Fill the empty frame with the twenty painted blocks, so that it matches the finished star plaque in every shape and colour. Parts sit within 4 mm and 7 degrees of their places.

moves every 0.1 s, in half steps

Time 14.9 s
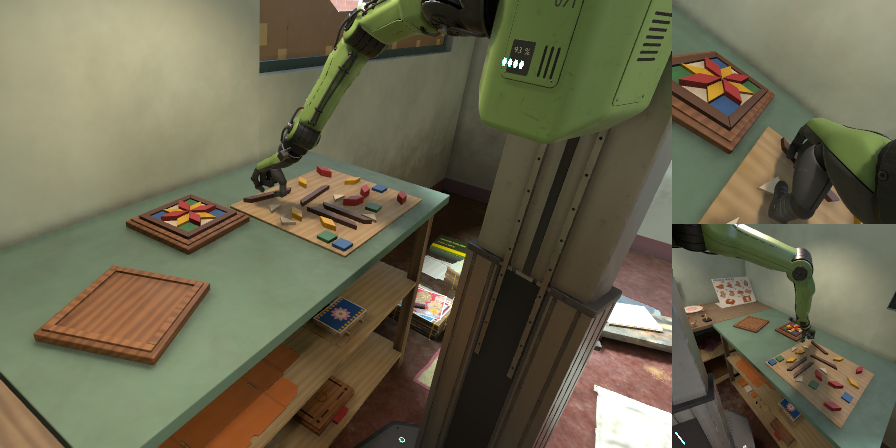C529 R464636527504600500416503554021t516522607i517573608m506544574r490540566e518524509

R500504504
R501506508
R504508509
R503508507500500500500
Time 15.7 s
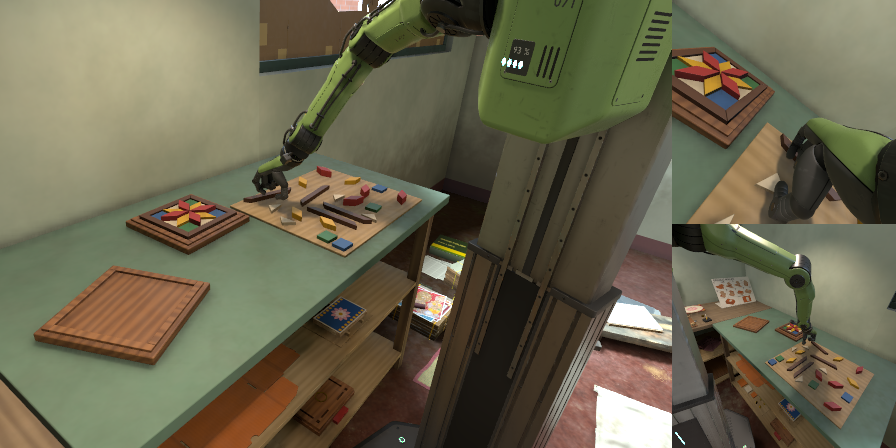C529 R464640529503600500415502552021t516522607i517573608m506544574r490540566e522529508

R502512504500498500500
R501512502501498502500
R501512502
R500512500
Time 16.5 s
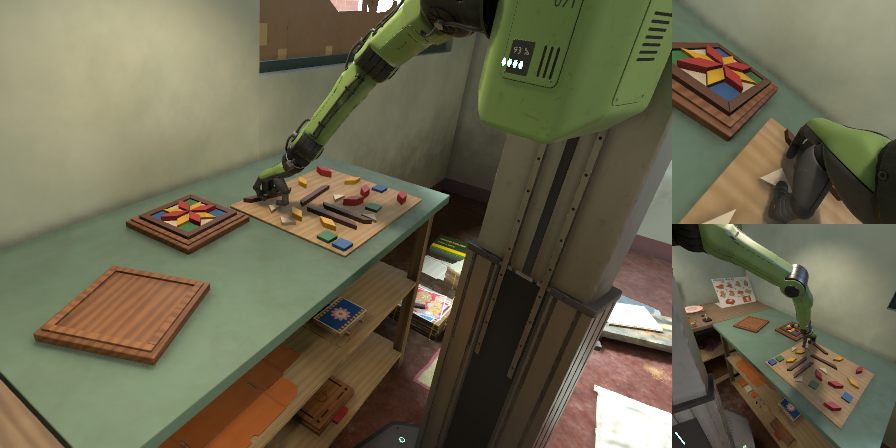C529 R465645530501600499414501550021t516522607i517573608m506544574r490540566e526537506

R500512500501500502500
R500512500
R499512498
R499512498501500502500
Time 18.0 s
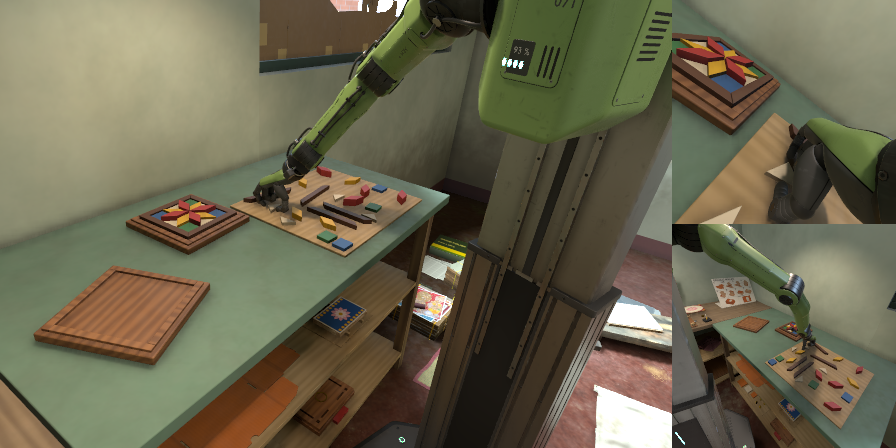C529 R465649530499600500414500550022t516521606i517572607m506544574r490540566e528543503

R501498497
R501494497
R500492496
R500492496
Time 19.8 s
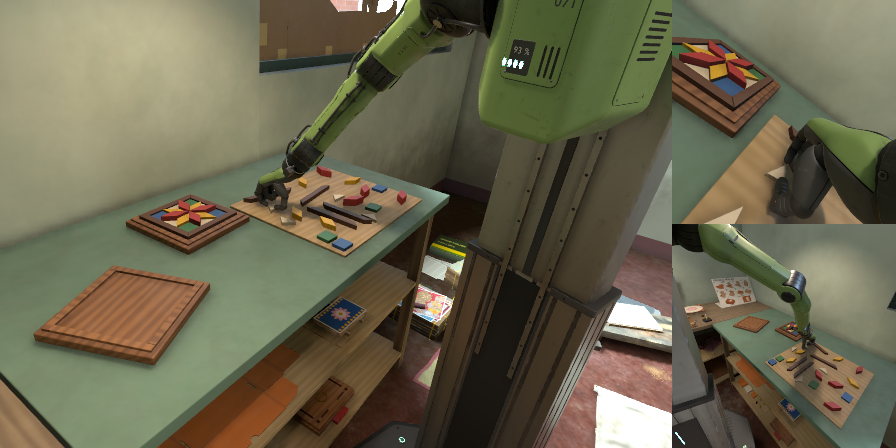C529 R465648529500600500414500550013t517526607i517564609m506543574r490540566e527541505

Rm500500497r500500497
Rt500503499i500496499m500500497
Rm500500497r500500497
hold
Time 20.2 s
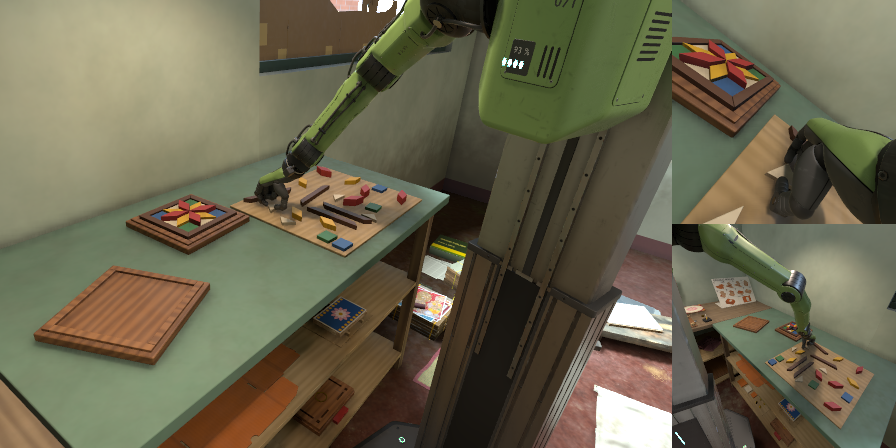C529 R465648529500600500414500550012t517527607i517565609m506544571r490540562e528541505

hold
R500496500i501495498m500500498r500501499
R500492500
R500484500502500499500
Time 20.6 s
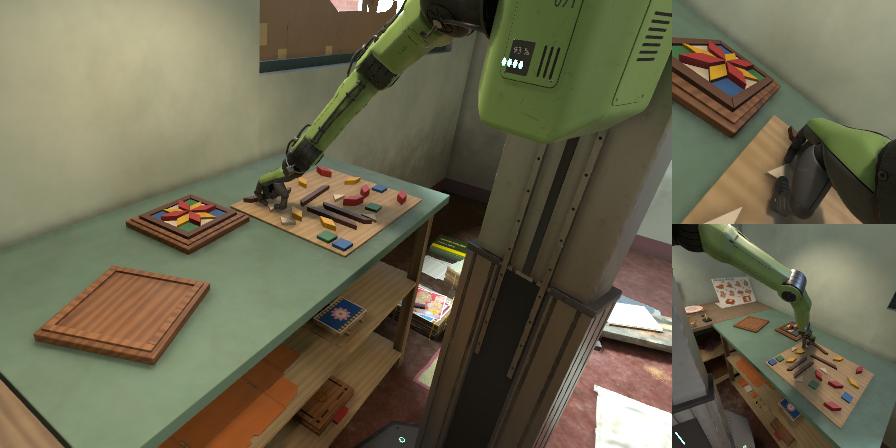C529 R465647529500600500414500550012t517527607i517565609m506544569r490541561e527540505

R499480498501502497500
R500474500
R498470495498500496500
R480462476501496497500
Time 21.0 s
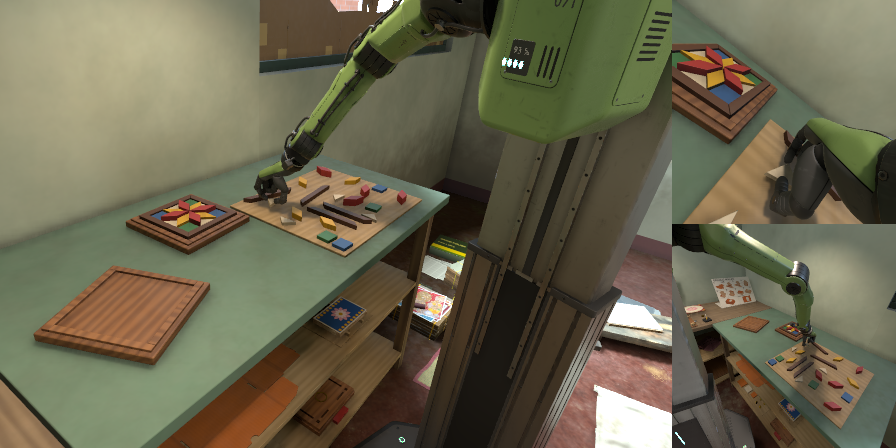C529 R465643530502600500414501551012t517527607i518565609m506544568r490541560e524533508

R462456449502494499500
R450464419503494503500
R450476398503494507500
R451488382504496514500
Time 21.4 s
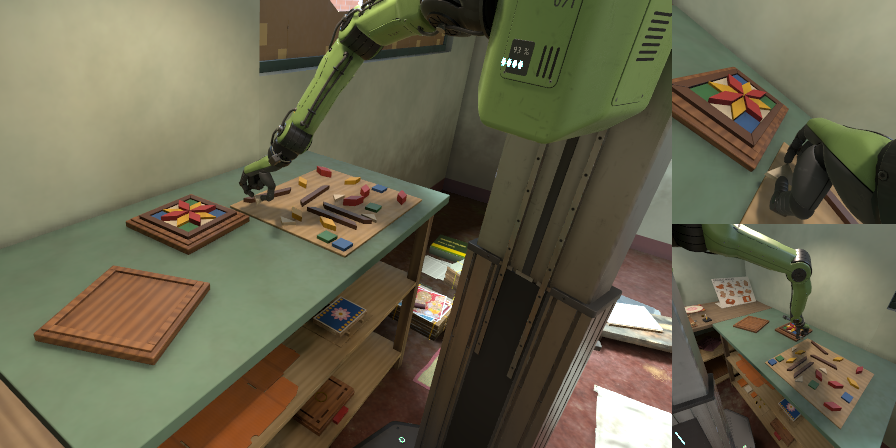C529 R457636518501600502412500548012t517527607i518565609m506544568r490541560e516525507

R453494376503498516500
R455500371502500514500
R454502367500502511500
R454504367501506506500
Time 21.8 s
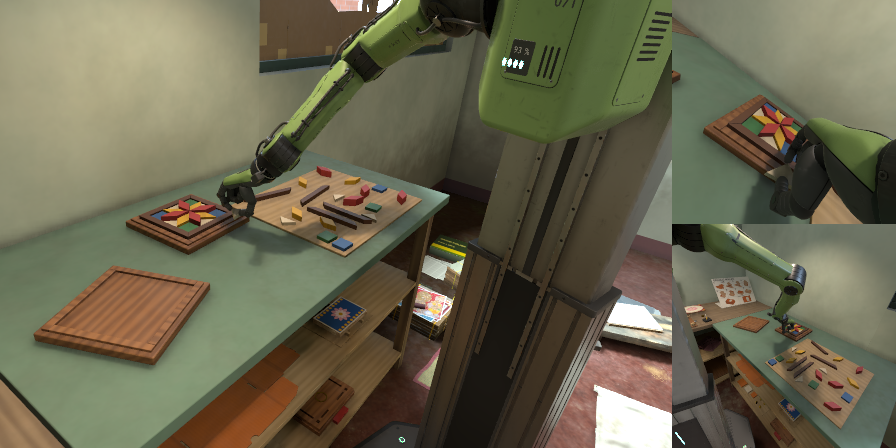C529 R446635489490599504413489547012t517527607i518565609m506544568r490541560e519539503

R453504367499508503500
R456504373498506496500
R459504380497506493500
R467504398496504491500
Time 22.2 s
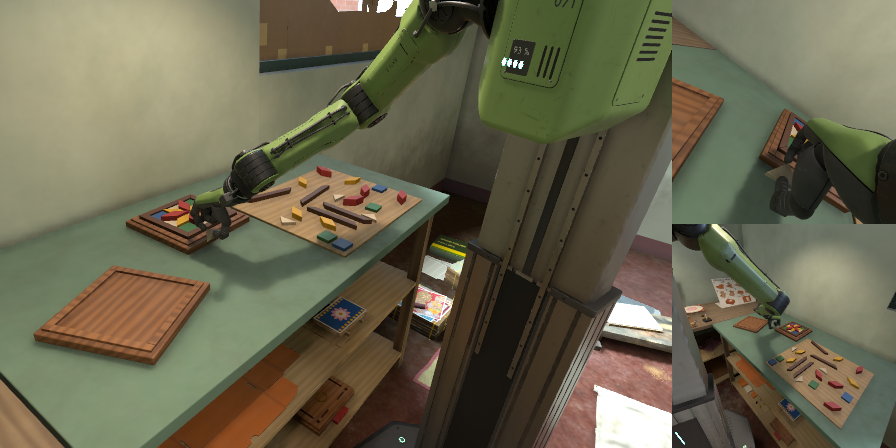C529 R437636463492600504415491552012t517527607i518565609m506544568r490541560e520561487

R475504419496504491500
R486502454498502495500
hold
R502500499
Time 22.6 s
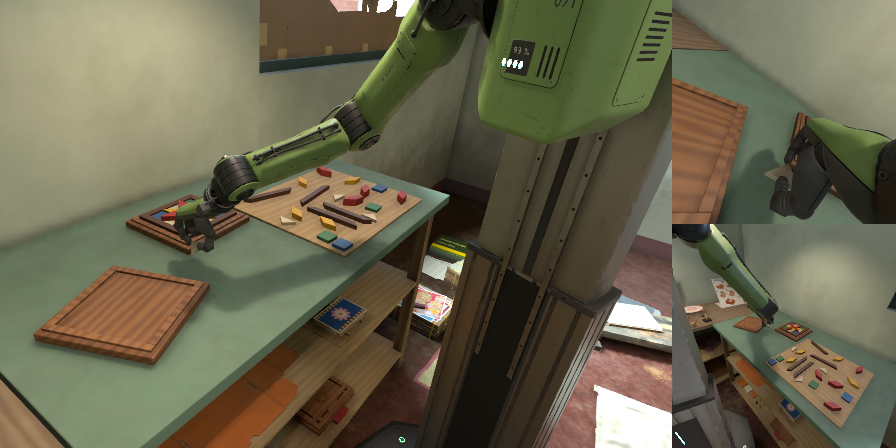C529 R434636452497600502416496553012t517527607i518565609m506544568r490541560e517568477

hold
R500500500
hold
B500500504
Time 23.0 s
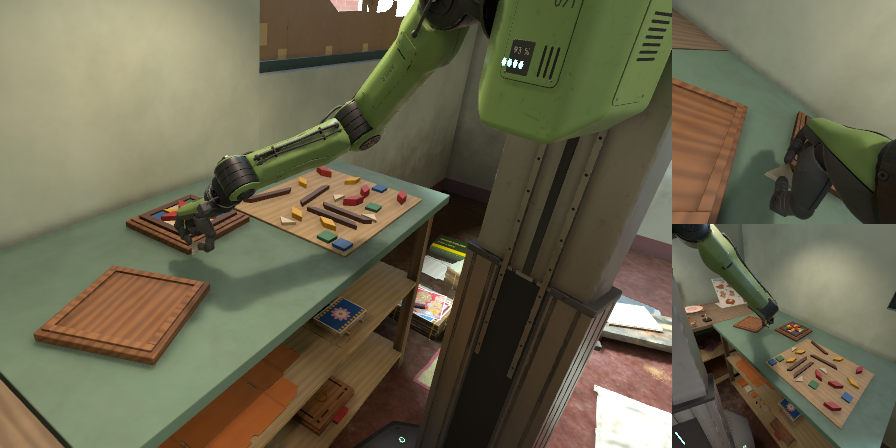C529 R434636452497600502415496553012t517527607i518565609m506544568r490541560e517568477

B500500517
R500500500500500500500 B500500536
R500500496 B500500554
B500500564
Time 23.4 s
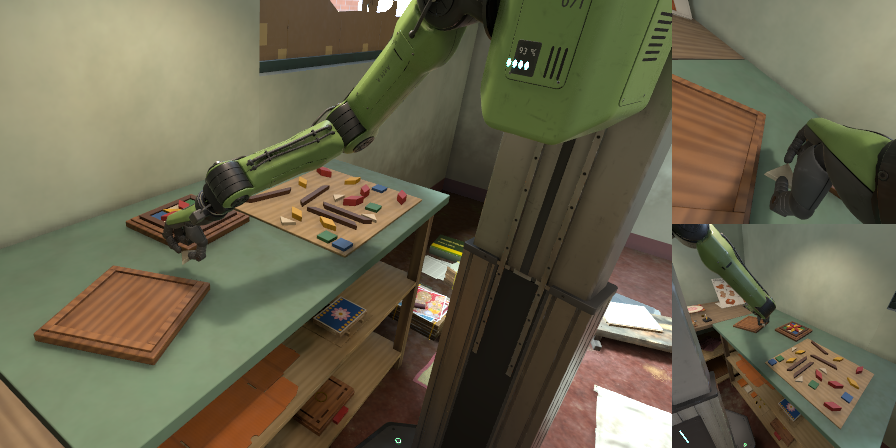C529 R431636439496600501411496546012t517527607i518565609m506544568r490541560e512568470

B500500567
R499498498 B500500562
B500500552
R500500502 B500500536
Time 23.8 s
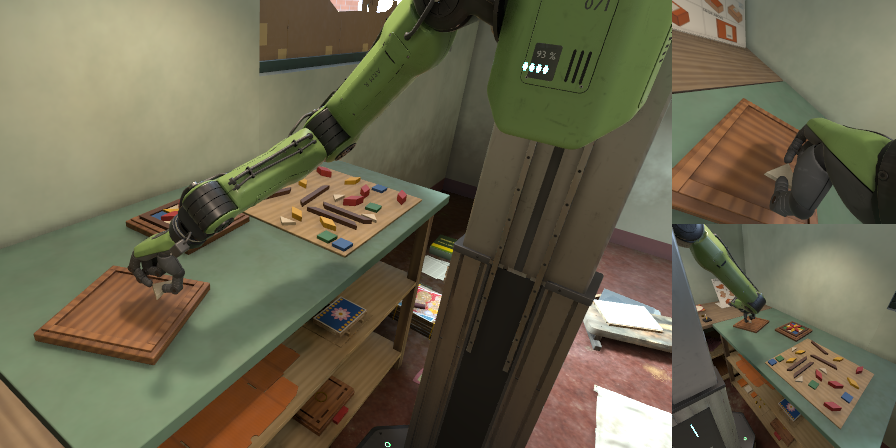C529 R428636410496600501404496529012t517527607i518565609m506544568r490541560e502568456

B500500517
R501500504
R501500504
hold
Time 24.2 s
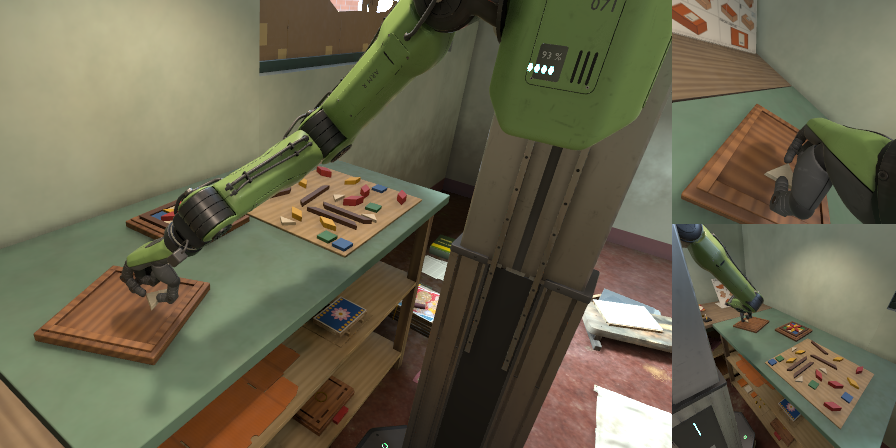C529 R428636406496600501404496526012t517527607i518565609m506544568r490541560e500568453

hold
hold
R504502503500498500500
R507506509500496500500
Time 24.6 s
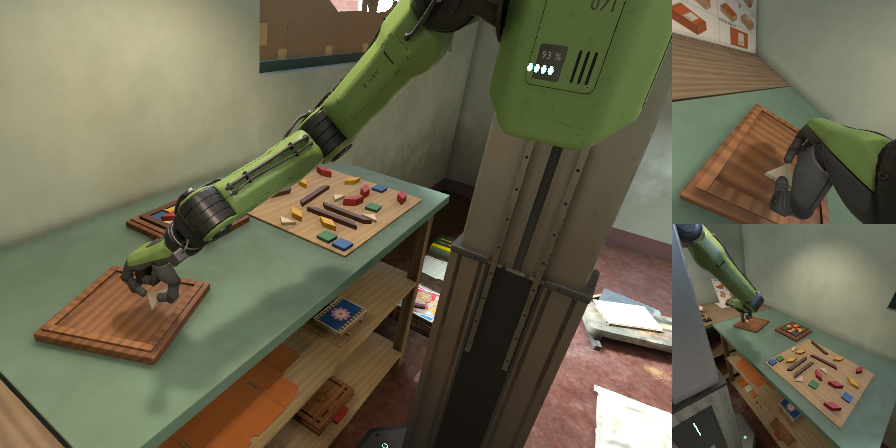C529 R428636406496600501404496527012t517527607i518565609m506544568r490541560e501568454

R508510511500496500500
R505514507498496500500
R503520504498498498500
R502524502
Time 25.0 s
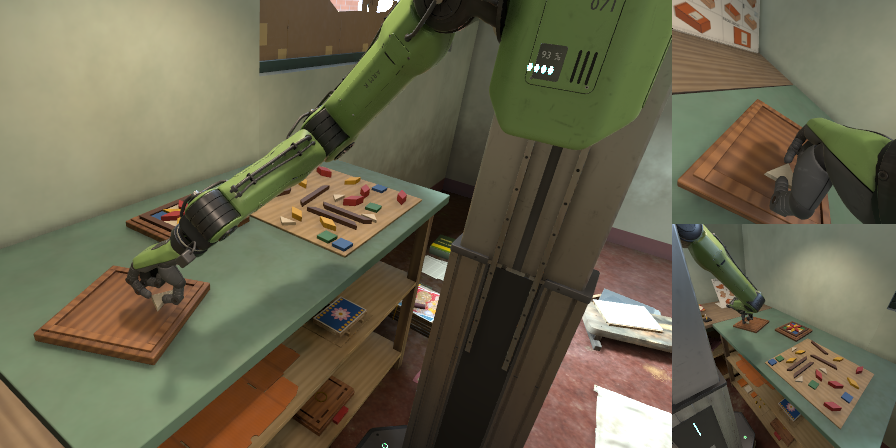C529 R429639408496600500403497524012t517527607i518565609m506544568r490541560e502568455

R500522498499500496500
R500520500
R500514498
R500510500
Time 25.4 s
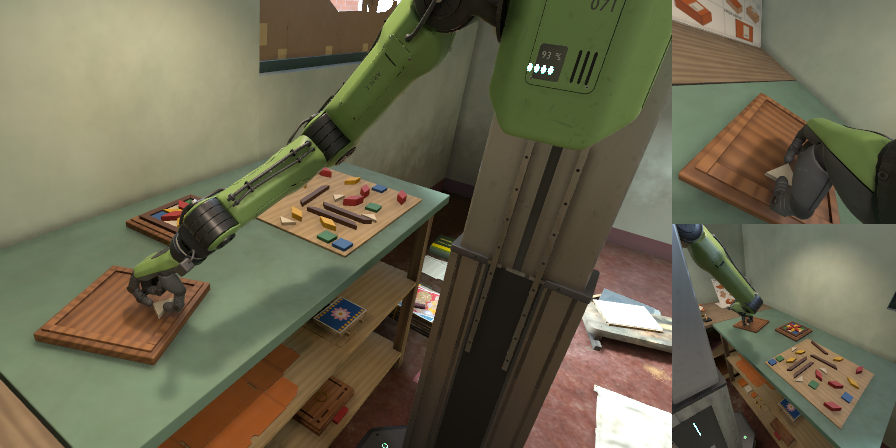C529 R429644408498600500403499524012t517527607i518565609m506544568r490541560e502569453

hold
R500502500500500500500
hold
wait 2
Rt500501500i501497499
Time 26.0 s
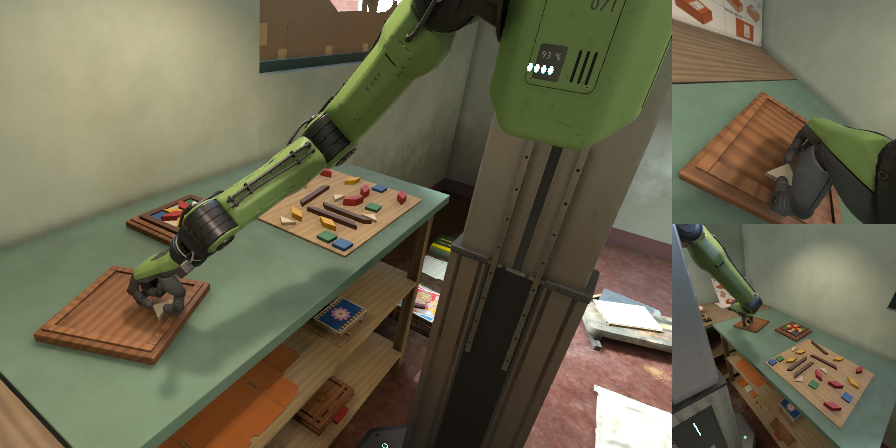C529 R429644408499600499403499524012t517527607i518565609m506544568r490541560e502570453

Rt499500500i500499500
Rt500498500i500502500
Rt500497500i500503500
Rt500497500i499506500m500500501r500500501
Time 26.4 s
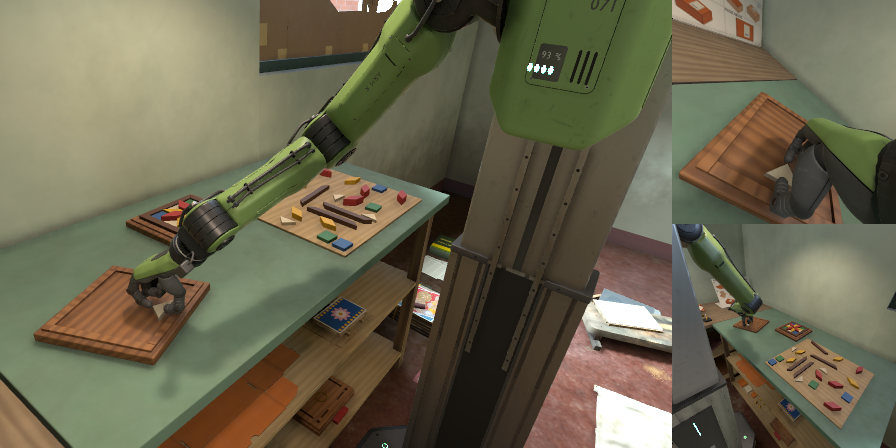C529 R429644408499600499403499524014t517525607i518566609m506544568r490541560e502570453

Ri499504499m500500503r500499503
Rt500500499i499502499m500500504r500499504
Ri500500499m500500504r500499504
R500496500m500500503
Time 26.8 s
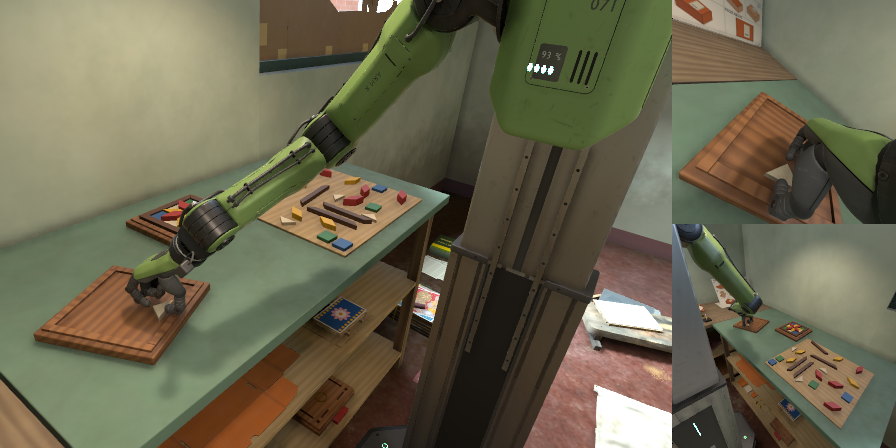C529 R429644408499600499403499524017t517524606i517570608m506543572r490540564e502570453

R500488500500500502500
R512476502500506502500
R531466508500520500500
R554464515498538498500
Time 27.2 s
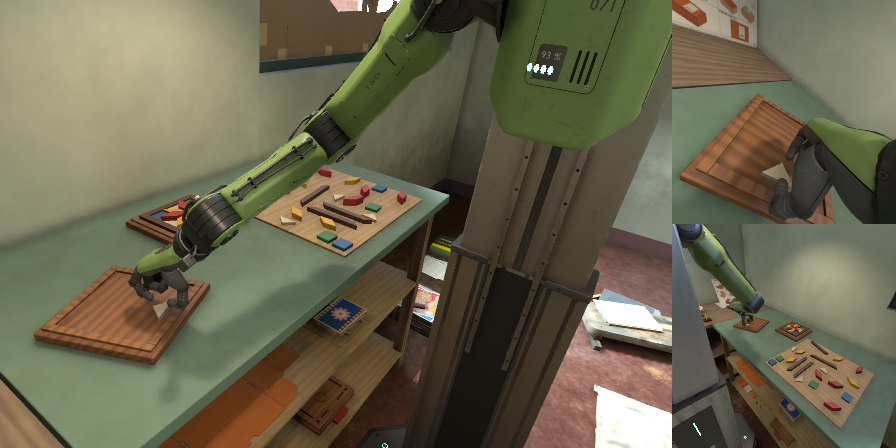C529 R431641408498600499404498527017t517524606i517570608m506543574r490540566e503568455

R573472521497552496500
R590482527495560495500
R603492529495566495500
R611500532496572497500
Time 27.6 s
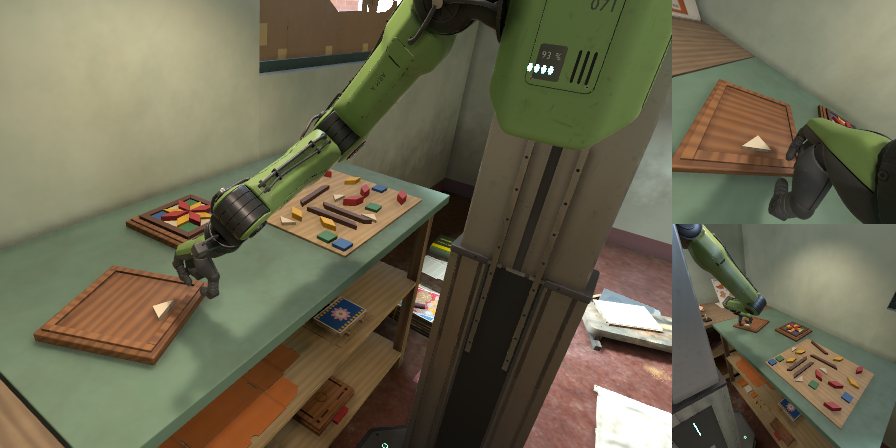C529 R446636413500600497420501559017t517524606i517570608m506543574r490540566e508569460

R615506531497572496500
R613508528500570498500
R608510524502566500500
R596510522504558499500
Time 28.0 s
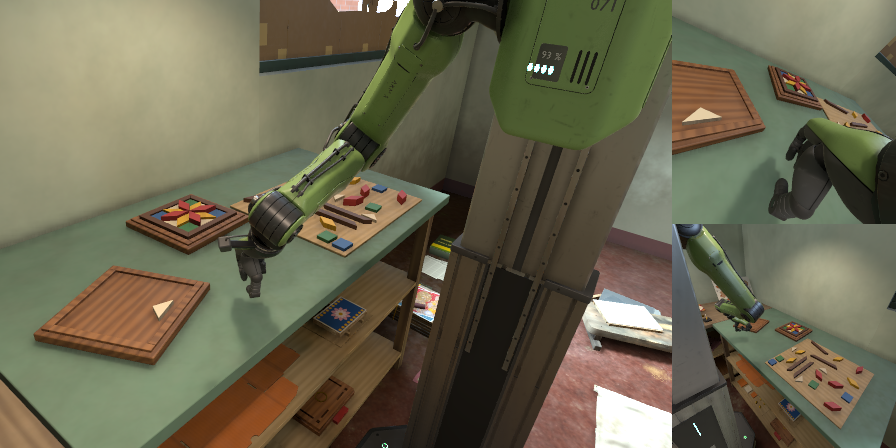C529 R471636420498600496463503593017t517524606i517570608m506543574r490540566e519573460

R579512518504548499500
R554510511504534499500
R527506505
hold
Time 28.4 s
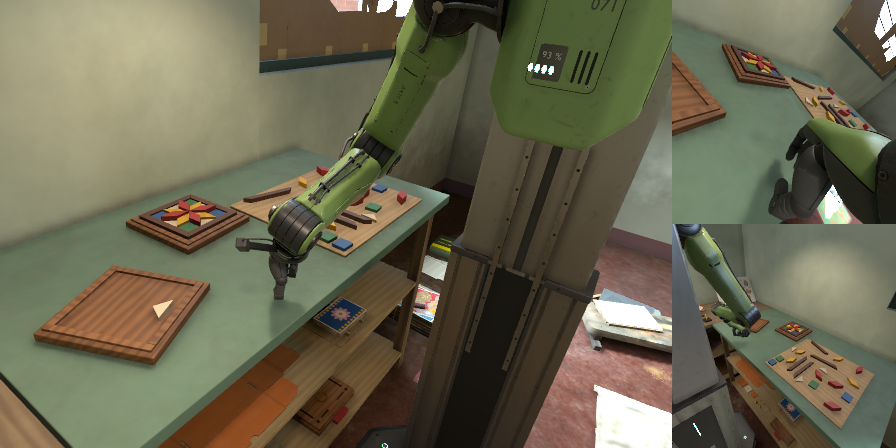C529 R483638423497600499487501599017t517524606i517570608m506543574r490540566e526576459

hold
R500500498500500500500
B500500497
B500500489
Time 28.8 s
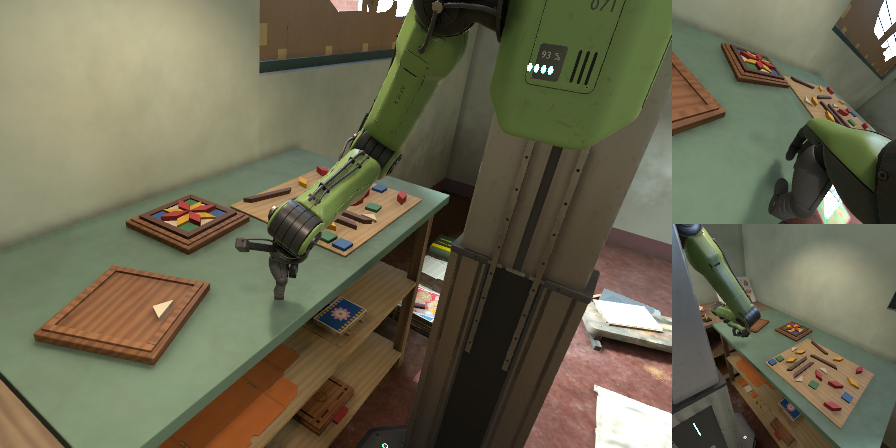C529 R483638423497600499487501599017t517524606i517570608m506543574r490540566e526576458

B500500476
R502500502 B500500462
B500500450
B500500440
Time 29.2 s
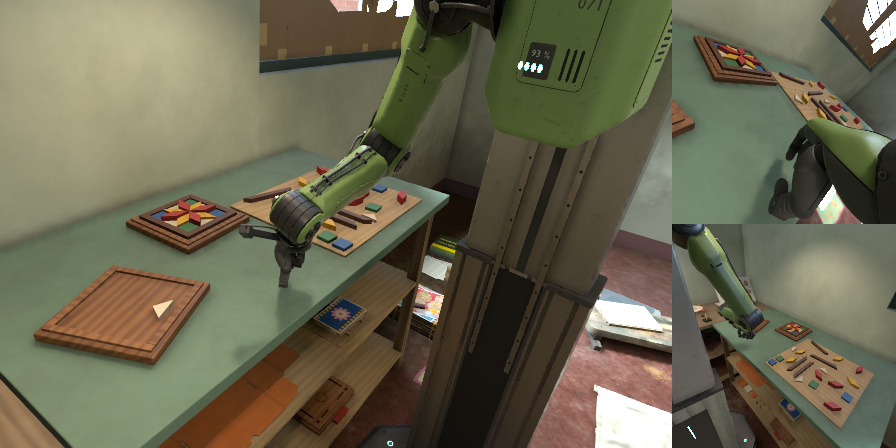C529 R485638435497600499498501600017t517524606i517570608m506543574r490540566e531576464

B500500432
B500500426
R501500502 B500500421
B500500418
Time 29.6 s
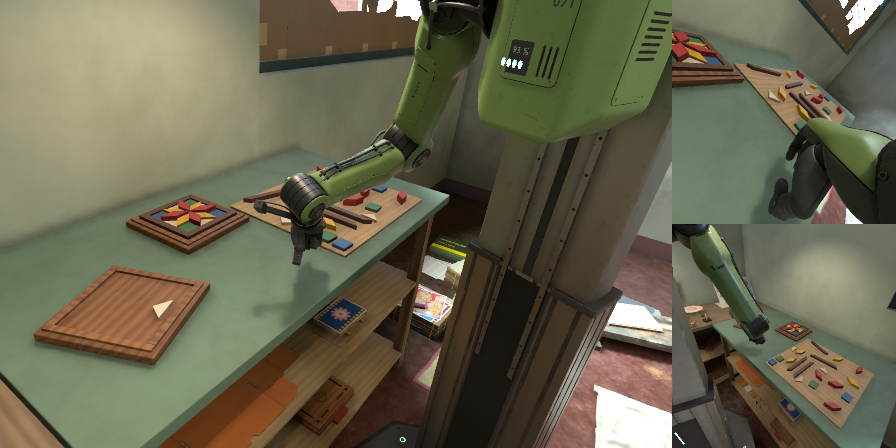C529 R493638456497600500520501598017t517524606i517570608m506543574r490540566e543576474

B500500418
R500500500500502500500 B500500420
B500500424
B500500431
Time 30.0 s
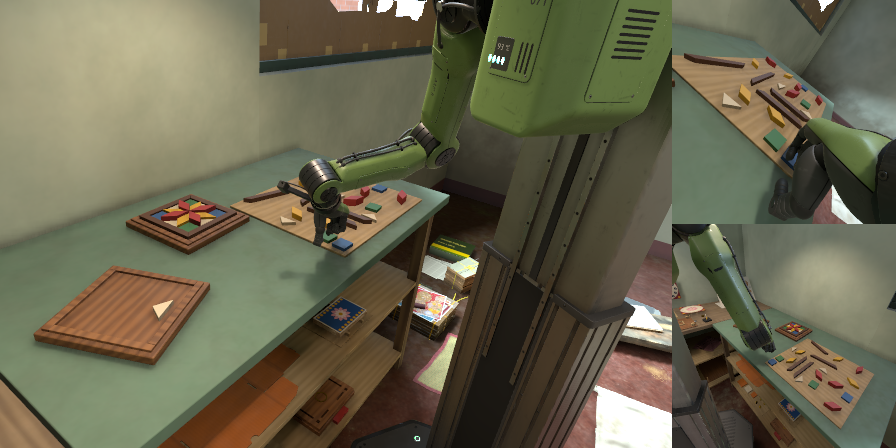C529 R504638473497600501539501592017t517524606i517570608m506543574r490540566e559576482

B500500440
B500500450
B500500461
R499498499 B500500473
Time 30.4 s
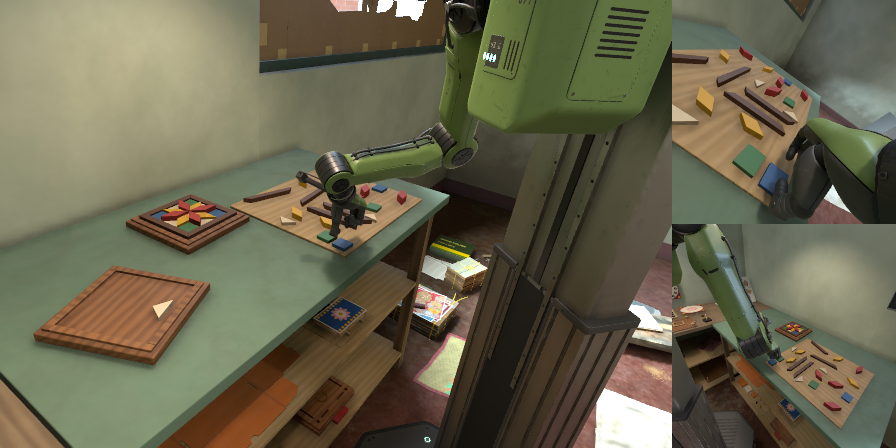C529 R516638486497600501554501584017t517524606i517570608m506543574r490540566e571576486

B500500487
R497500497500498500500
hold
hold
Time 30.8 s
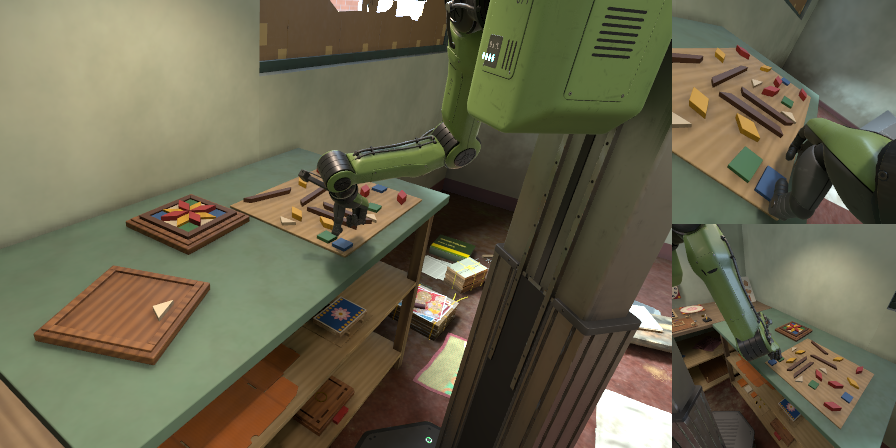C529 R516638486497600501554501584017t517524606i517570608m506543574r490540566e573576486

hold
hold
R497510497501504499500t499494500i499506500
R496520496500510497500t498492501i499508500
R495528493500510494500t499493501
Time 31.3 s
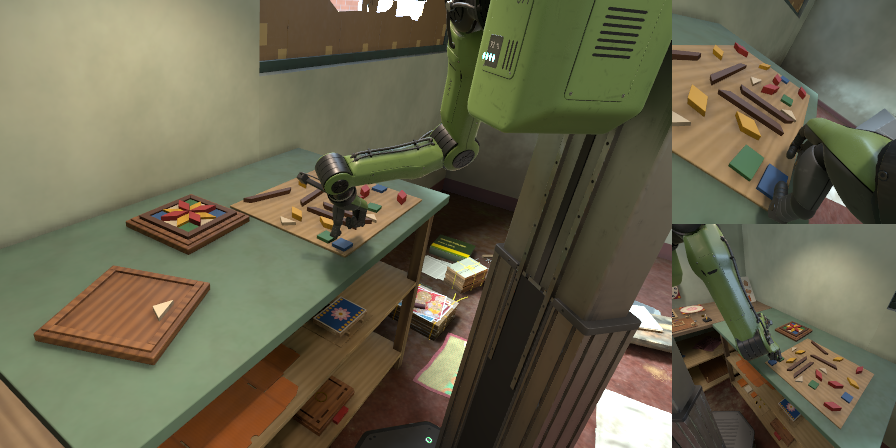C529 R516640486498600501557500582024t516520606i516575608m506543574r490540566e571577484

R496532496500508494500
R499530499497504497500
R500526500
R500518500
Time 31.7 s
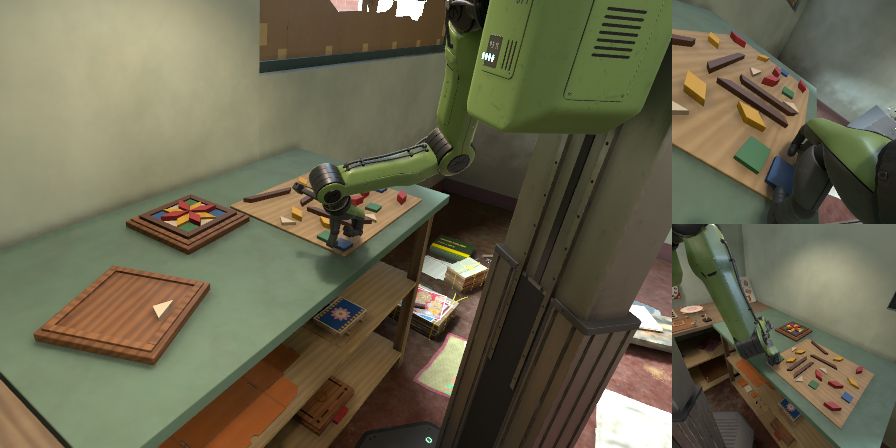C529 R516646485501600500560500580029t516516607i516578608m506543574r490540566e569579481

R500512500
R500506500500500500500
hold
hold
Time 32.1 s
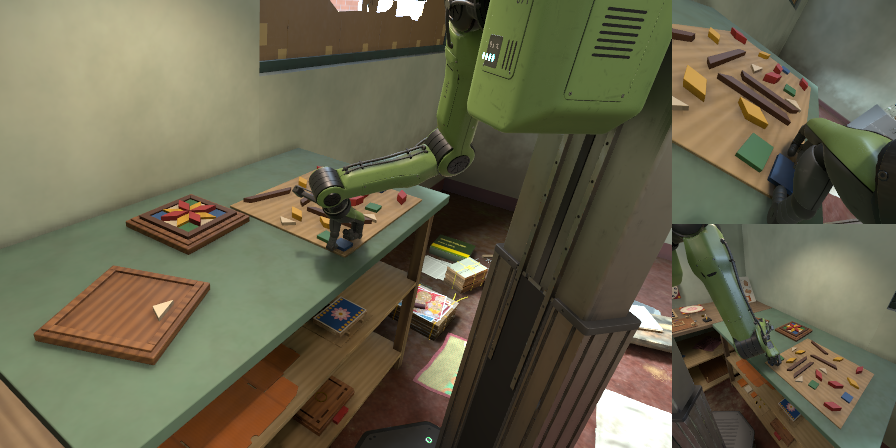C529 R516648486501600499560500580029t516516607i516578608m506543574r490540566e569579481

hold
Rt501507499i501495500
R499500499500500500500
Ri501495500
Rt500502500i500495500
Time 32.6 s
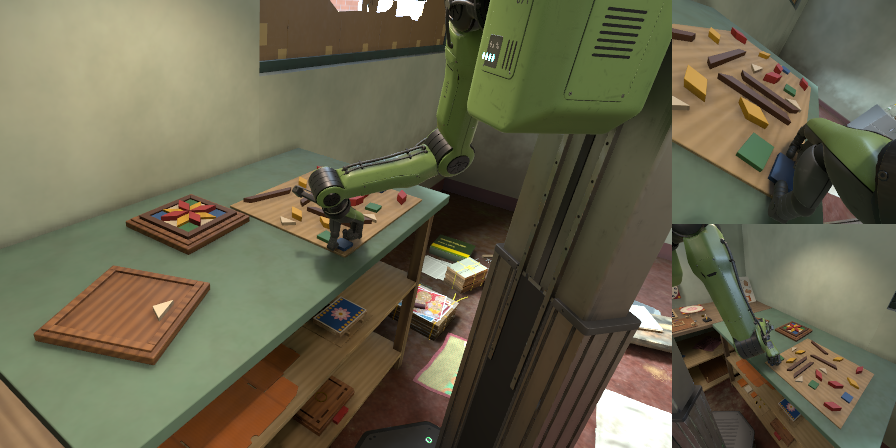C529 R515648485501600499560500580021t517522606i517573608m506543574r490540566e568579481

Rt500498500i499500500
Ri500498499
Rt500501499i501497498m500500497r500500497
Rt500503499i501495499
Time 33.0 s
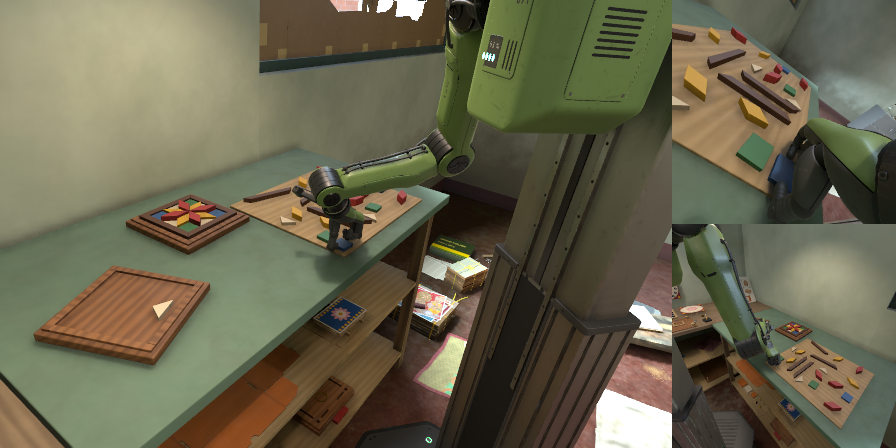C529 R515648485501600499560500580021t517521606i517571607m506543573r490540565e568579481

R501498499m500500497r500500497
R501494499t500503499m500500497r500500497
R500488500m500500497
R500482500503500500500t500503499m500500497r500500497
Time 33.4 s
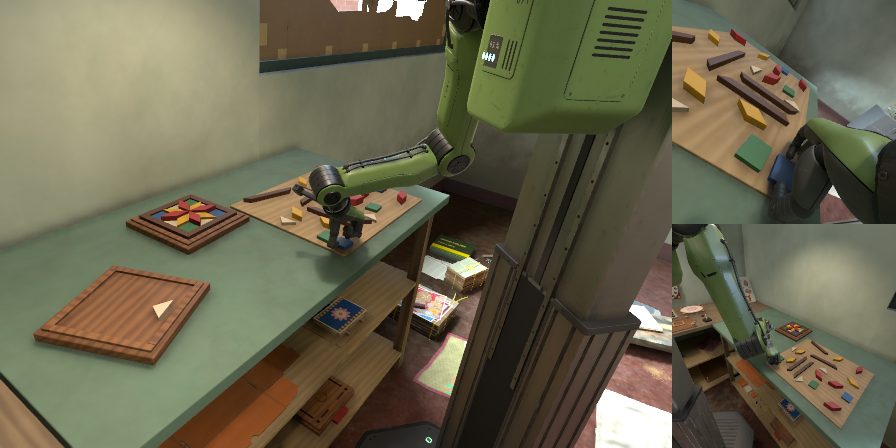C529 R516647485501600499560500580021t517522606i517571608m506544569r490540561e569579481

R500476500501498501500m500500497r500501498
R500470500503498503500
R488462508503494508500m500501498r500501499
R464456524505488513500
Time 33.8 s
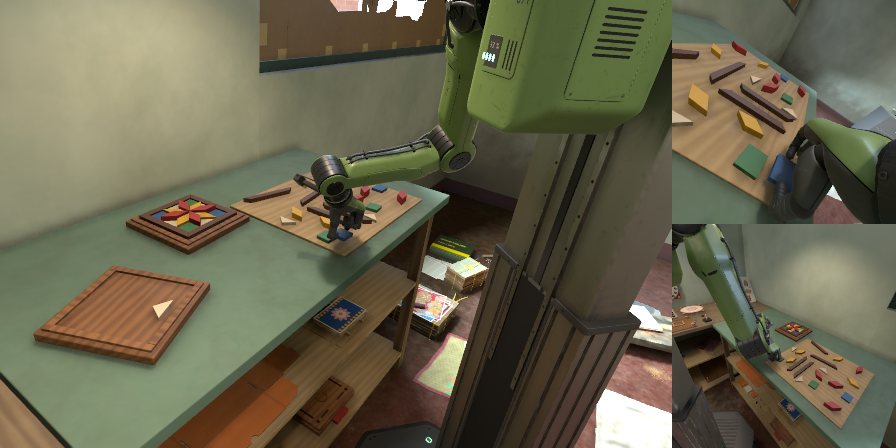C529 R514640486497600502557501582021t517522607i517571608m506544565r490541559e570578484

R433460539508488512500m500501499r500501499
R405474551510494507500
R388490558510504501500
R378498563508514497500
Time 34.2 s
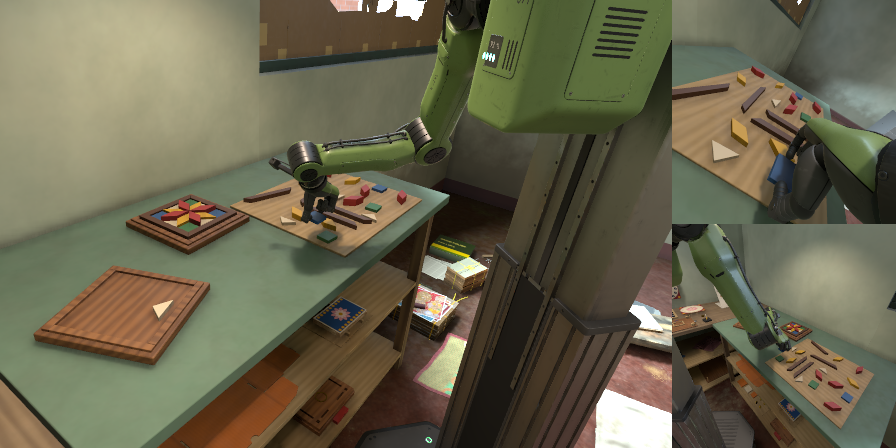C529 R494635497493599508556497583021t517522607i517571608m506545565r490542558e557576488

R378502563505520494500
R385500561501522496500
R402502554497520497500
R420502546494520497500
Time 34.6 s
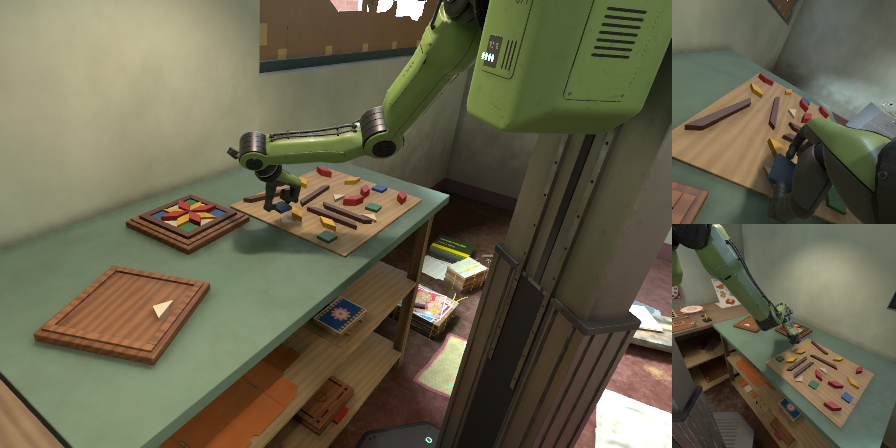C529 R472636509498600508567495574021t517522607i517571608m506545565r490542558e530573483

R448502531496516499500
R477500514497508500500
hold
hold
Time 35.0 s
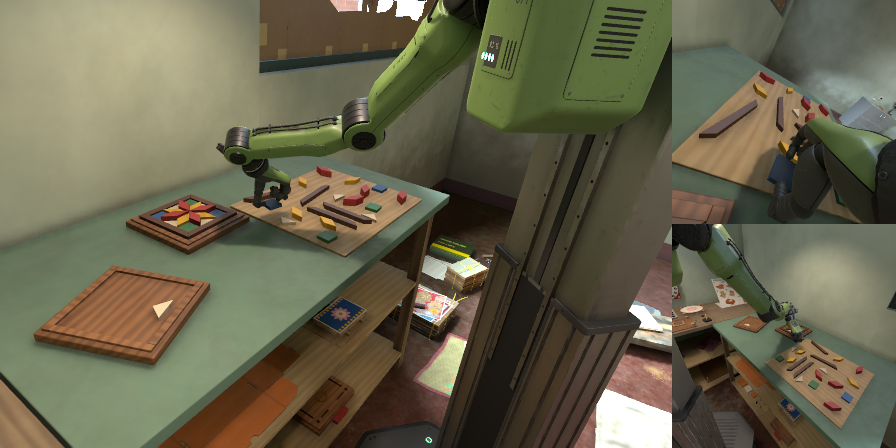C529 R467636512499600506571496570021t517522607i517571608m506545565r490542558e520569481

hold
R500500500
hold
B500500507
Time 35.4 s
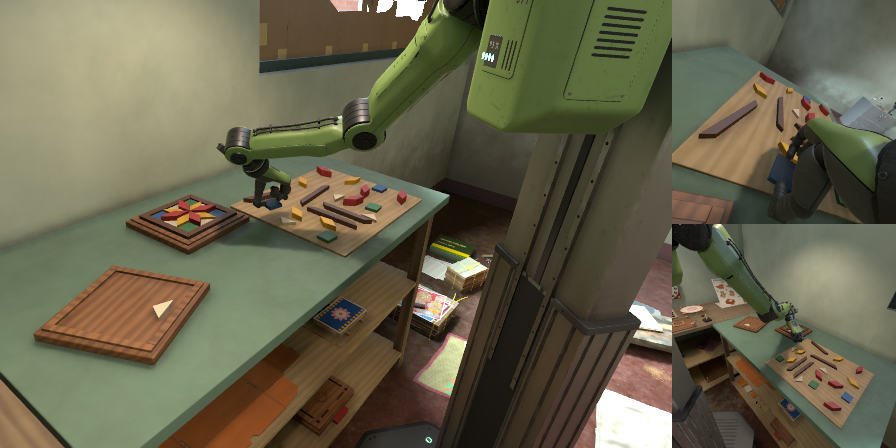C529 R467636512499600506571496570021t517522607i517571608m506545565r490542558e520569481

B500500518
B500500534
R498500496 B500500547
B500500558
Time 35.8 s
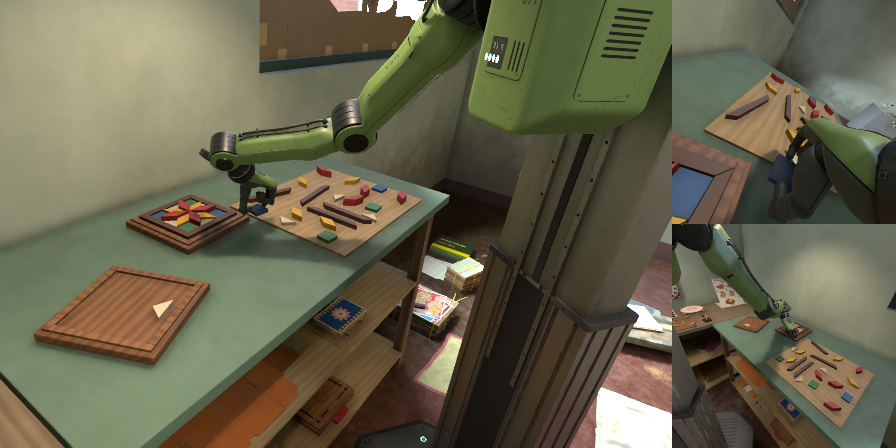C529 R457636499498600506564497577021t517522607i517571608m506545565r490542558e514569475

R499498496 B500500567
R500498497500498500500 B500500574
B500500578
Ri501495498 B500500580
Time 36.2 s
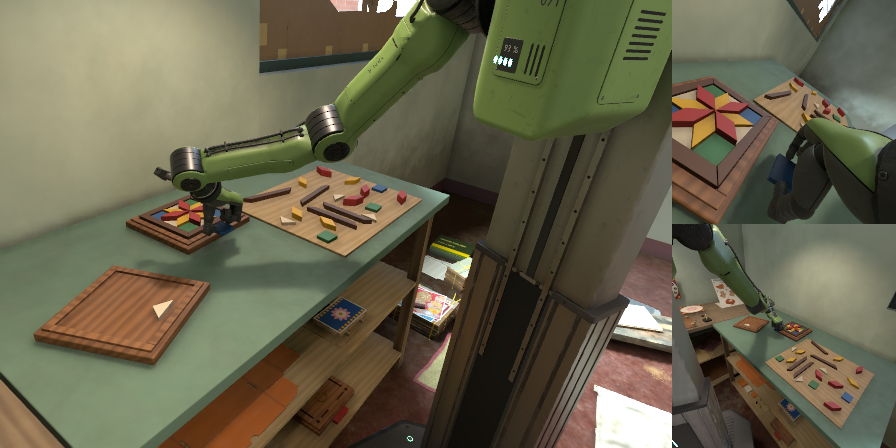C529 R441636469497600505545497589021t517522607i517571608m506545565r490542558e502569459

B500500579
B500500576
B500500570
B500500562
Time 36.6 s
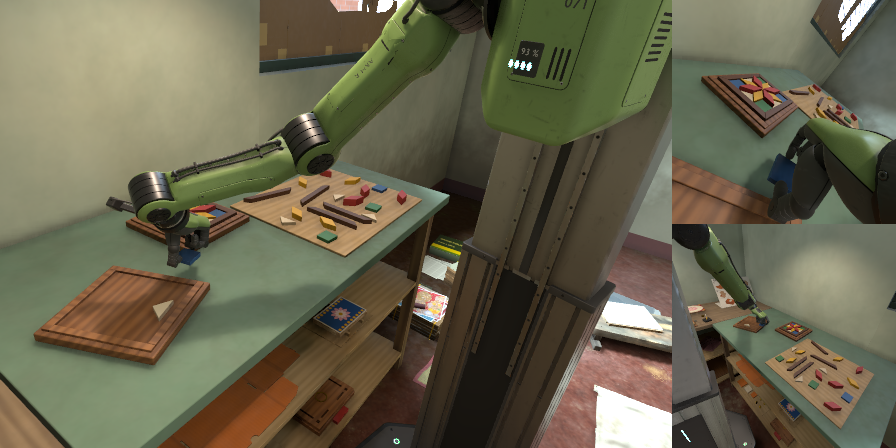C529 R432636441496600505528497596021t517522607i517571608m506545565r490542558e494569440

B500500552
R501500502 B500500539
R499500502 B500500525
R499500502 B500500511
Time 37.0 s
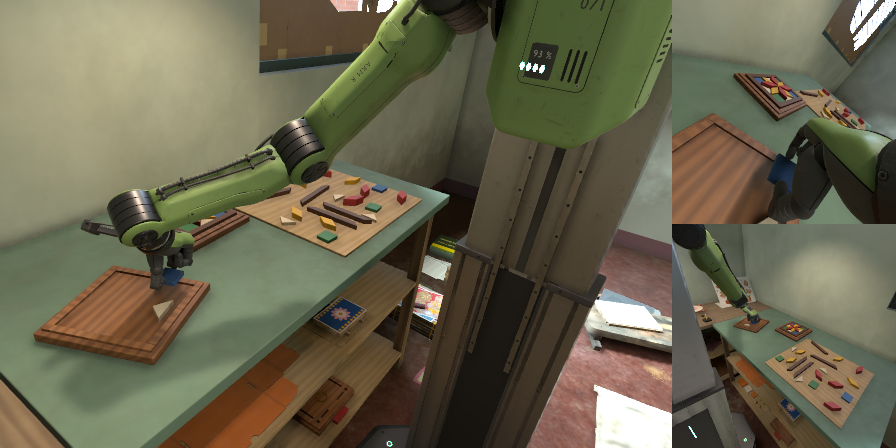C529 R429636422495600504516496599021t517522607i517571608m506545565r490542558e490569429

R498500502500502500500
hold
hold
hold
hold
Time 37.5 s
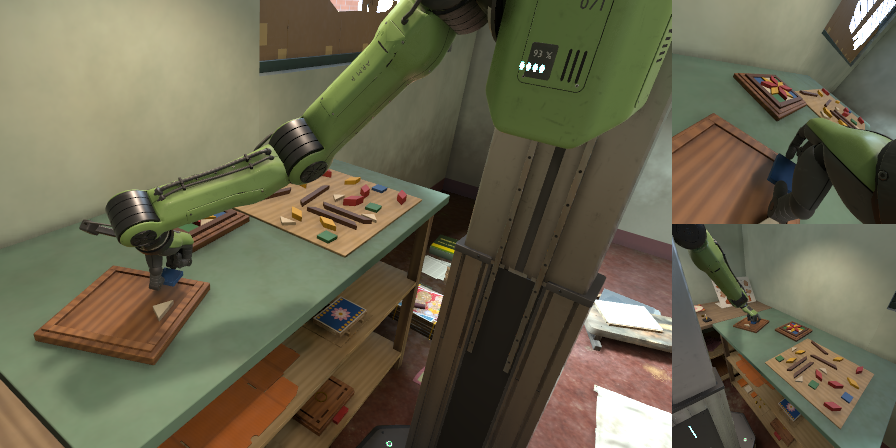C529 R429636422495600504517496599021t517522607i517571608m506545565r490542558e490569428

R502508498
R502516498498500498500
R502524498498500498500
R500526498496500499500
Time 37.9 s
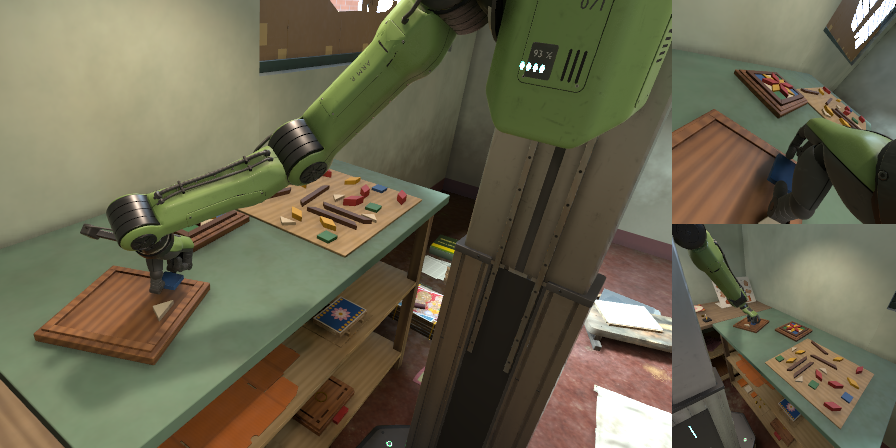C529 R429639422496600503517497599021t517522607i517571608m506545565r490542558e490569427

R500526498
R500520498496500501500
R500514500
R500510500
